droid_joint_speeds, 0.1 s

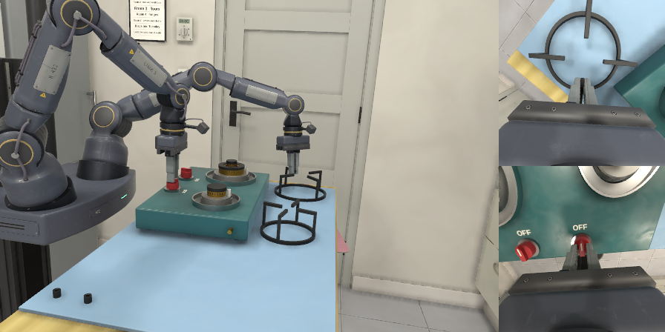R joints -30 34 10 109 -26 54 57, 358 7 970, -1 0 -100, 3 -100 0, 17. L joints 6 59 -17 42 3 72 -63, 665 336 936, 9 -11 -99, -74 -67 0, 7. Torso joints 530. Base. Camera 763 -989 1274, -18 95 -24, 98 20 5

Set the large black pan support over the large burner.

[0.08, -0.05, -0.02, -0.33, 0.05, 0.27, -0.16, 0.79, -0.05, -0.10, 0.00, -0.04, -0.02, 0.16, 0.03, 1.00, 0.000, 0.000, 0.000, 0.00]
